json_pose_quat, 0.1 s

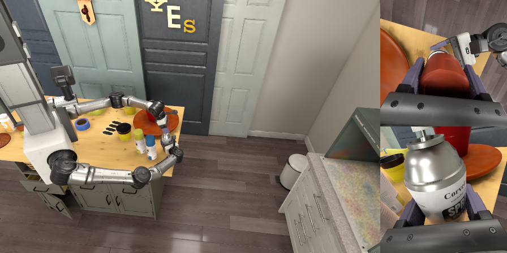R 649 -7 86, -5 100 -8, 100 5 0, 65. L 652 -16 223, 31 -15 -94, -45 -89 -1, 63. Base. Camera 258 -1068 1250, 36 65 -67, 89 -46 3
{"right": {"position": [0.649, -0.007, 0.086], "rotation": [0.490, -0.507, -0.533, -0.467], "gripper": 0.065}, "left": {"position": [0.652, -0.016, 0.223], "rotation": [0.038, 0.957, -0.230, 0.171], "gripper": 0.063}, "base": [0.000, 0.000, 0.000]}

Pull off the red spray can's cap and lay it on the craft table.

{"right": {"position": [0.648, -0.007, 0.085], "rotation": [0.490, -0.510, -0.534, -0.464], "gripper": 0.056}, "left": {"position": [0.649, -0.016, 0.227], "rotation": [0.039, 0.957, -0.232, 0.169], "gripper": 0.053}}
